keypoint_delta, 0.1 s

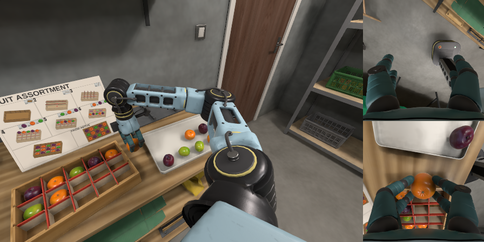R -189 438 422, 1 100 1, 63 0 -77, 32, tips 19 -25 130, 19 24 131, -19 25 131, -19 -27 131. L -416 260 -302, 0 100 0, 46 0 89, 112, tips 19 66 131, 19 -66 131, -19 -66 131, -19 66 131. Base. Head -62 38. Camera 557, 0 61 79, 100 0 0

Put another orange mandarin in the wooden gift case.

R442501460507499488489499511t500507498i500489496m500489496r500513497 L500500500500500500500500500 B500500500 E501500
